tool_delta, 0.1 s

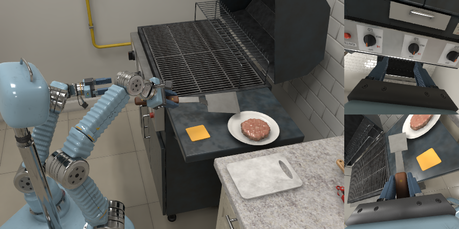R 5 799 1036, 62 65 44, 14 46 -87, 33. L -296 1003 1420, 97 0 24, -24 0 97, 70. Camera 1819, 0 64 77, 100 0 0

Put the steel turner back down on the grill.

R484493502496506490490 L500500500500500500500
